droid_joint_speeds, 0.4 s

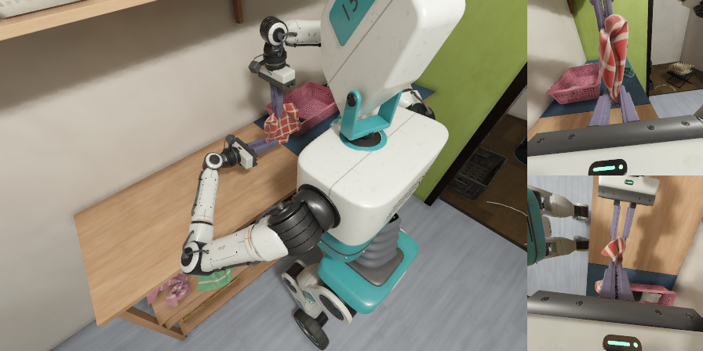R joints 120 20 -88 88 -62 102 -15, 416 -57 290, 0 0 -100, 100 -6 0, 3. L joints 42 39 -45 105 119 -54 -60, 422 -27 172, -7 -98 -21, -100 7 0, 19. Torso joints 302. Base. Camera -118 419 773, 54 -38 -75, -66 -75 -9

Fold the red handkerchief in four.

[0.00, 0.00, 0.00, 0.00, 0.00, 0.00, 0.00, 1.00, 0.00, 0.00, 0.00, 0.00, 0.00, 0.00, 0.00, 0.97, 0.000, 0.000, 0.000, 0.000]
